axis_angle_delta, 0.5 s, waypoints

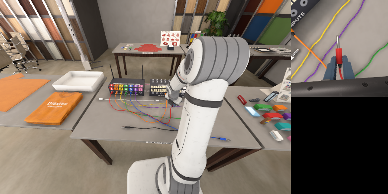R 496 -147 924, 21 -26 -94, -78 -63 1, 13. Base. Camera 6 139 1490, 73 -10 -68, -13 -99 0

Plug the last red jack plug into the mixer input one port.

position: 7.9 8.5 0.8; rotation: 0.01 -0.01 1.00 33.1; gripper: 0.0
base: 0.0 0.0 0.0
